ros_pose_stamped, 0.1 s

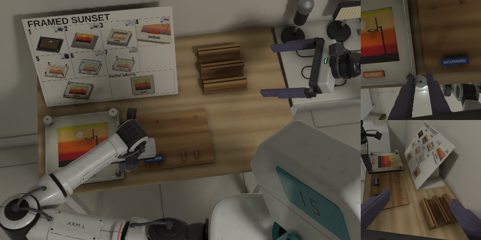R 531 -1 1066, 19 82 -54, 98 -22 0, 128. L 309 380 864, -1 14 -99, 20 -97 -14, 25. Base. Camera -64 210 2131, 38 2 -92, 5 -100 0
right_pose: {position: {x: 0.5308, y: -0.0010, z: 1.0659}, orientation: {x: -0.686, y: -0.549, z: -0.374, w: 0.298}}
right_gripper: {position: 0.1276}
left_pose: {position: {x: 0.3089, y: 0.3798, z: 0.8638}, orientation: {x: -0.992, y: -0.102, z: -0.004, w: 0.070}}
left_gripper: {position: 0.0250}
base: {forward: 0.0000, left: 0.0000, turn_left: 0.000}

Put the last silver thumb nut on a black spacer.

right_pose: {position: {x: 0.5306, y: -0.0013, z: 1.0660}, orientation: {x: -0.686, y: -0.549, z: -0.374, w: 0.298}}
left_pose: {position: {x: 0.3007, y: 0.4037, z: 0.8665}, orientation: {x: -0.963, y: -0.267, z: -0.005, w: 0.027}}
left_gripper: {position: 0.0192}
base: {forward: -0.0001, left: 0.0000, turn_left: 0.000}
